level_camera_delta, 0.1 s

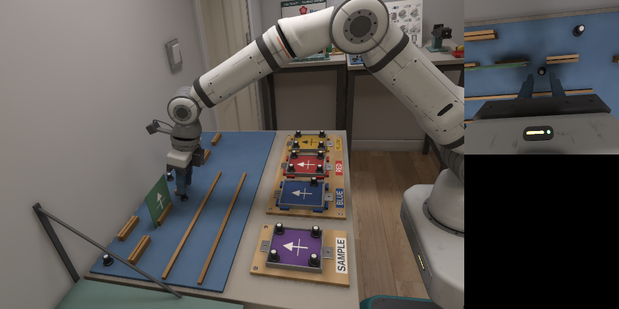R -186 449 679, -23 97 7, 26 0 97, 32. Base. Camera 506, -7 48 87, 99 13 0

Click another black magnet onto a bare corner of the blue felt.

R499499500500500501500 B500500500
